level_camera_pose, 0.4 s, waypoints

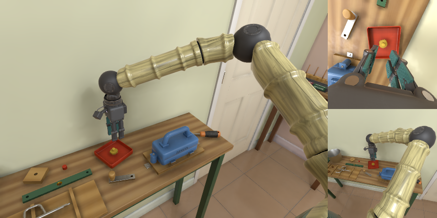R -166 532 631, 1 100 0, -56 0 83, 33. Base. Camera 1514, 4 53 84, 100 -7 0
R458633408501600500444500583033 B500500500

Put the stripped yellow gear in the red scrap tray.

R459619408501600500444500583033
